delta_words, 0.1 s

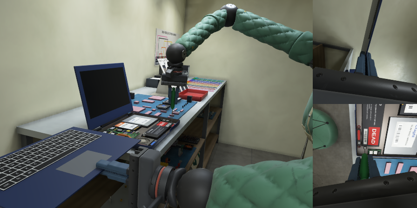R 87 229 1030, 1 100 0, -99 1 12, 17. L -99 254 457, -93 0 37, 0 -100 0, 3. Base. Camera 343, 1 23 97, 100 -6 0

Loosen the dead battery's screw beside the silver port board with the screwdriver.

R up 1 near 1 tipaway 0 close 17 L near 1 tipleft 1 close 3 B500500500
